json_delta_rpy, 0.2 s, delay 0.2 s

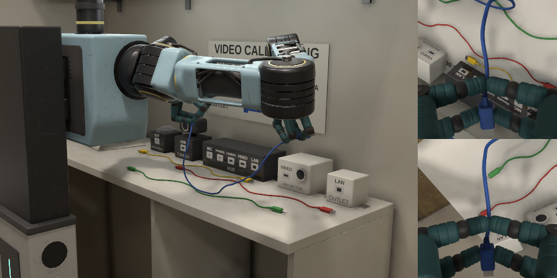R 398 -308 1033, 18 -3 -98, 48 88 6, 0, tips 19 -4 109, 19 7 109, -19 12 107, -19 -13 108. L 399 40 1036, 37 -22 -90, -35 87 -35, 0, tips 19 5 109, 19 -7 109, -19 -13 108, -19 12 108. Base. Camera -559 -1095 1297, 65 73 -20, 75 -66 0

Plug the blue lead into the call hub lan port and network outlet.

{"right": {"position": {"x": 12.2, "y": -5.6, "z": -28.8}, "rotation": {"roll": -0.3, "pitch": 2.9, "yaw": 5.9}}, "left": {"position": {"x": 10.4, "y": -11.7, "z": -26.4}, "rotation": {"roll": 4.3, "pitch": 4.1, "yaw": -5.5}}}
